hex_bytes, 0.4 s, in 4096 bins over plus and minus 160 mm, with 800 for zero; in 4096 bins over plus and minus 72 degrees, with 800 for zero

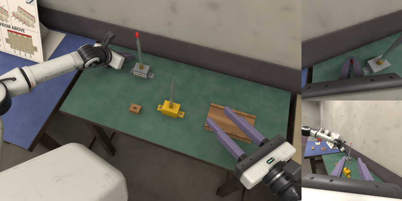R 154 541 244, -52 18 83, 85 0 53, 45. L -125 769 645, 41 71 57, 81 0 -59, 11. Camera 797, -4 87 48, 100 4 0

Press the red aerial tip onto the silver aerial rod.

800800800800800800A5086A81F6A5800800800F14
